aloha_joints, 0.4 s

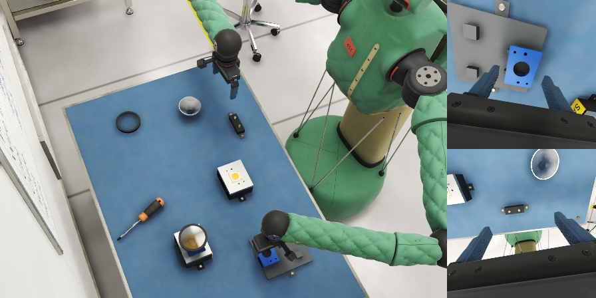R joints 88 43 -71 121 -83 105 -101, 630 -121 248, 0 0 -100, 0 -100 0, 110. L joints 78 63 -81 104 84 -90 -55, 756 411 63, 0 0 -100, 100 -9 0, 76. Torso joints 581. Base. Camera 1254 829 1766, -28 -41 -87, -87 49 5
[1.367, 1.099, -1.408, 1.817, 1.472, -1.568, -0.955, 0.69, 1.530, 0.751, -1.247, 2.113, -1.449, 1.838, -1.768, 1.00, 0.581, 0.000, 0.000, 0.000]

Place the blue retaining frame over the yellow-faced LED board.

[1.362, 1.099, -1.435, 1.813, 1.462, -1.537, -0.956, 0.69, 1.531, 0.751, -1.247, 2.113, -1.447, 1.839, -1.768, 1.00, 0.580, 0.000, 0.000, -0.001]
